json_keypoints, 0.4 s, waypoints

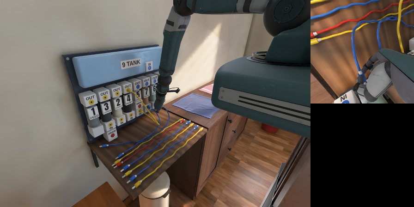R 601 -141 98, 48 -62 -62, -2 70 -71, 3, tips 18 34 107, 19 58 108, 6 46 62. Camera 13 476 550, 64 -62 -45, -70 -71 -2
{"arm": {"points": [543.2, -66.6, 173.2, 601.1, -148.6, 106.6, 600.6, -132.5, 90.2], "thumb": [18.4, 33.9, 106.9], "index": [18.6, 58.2, 108.3], "middle": [6.4, 45.7, 61.9]}}

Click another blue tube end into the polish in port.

{"arm": {"points": [554.3, -68.6, 176.7, 613.9, -147.5, 108.0, 612.1, -133.6, 93.4], "thumb": [18.7, 48.9, 98.8], "index": [21.3, 44.1, 99.2], "middle": [6.4, 45.7, 62.0]}}
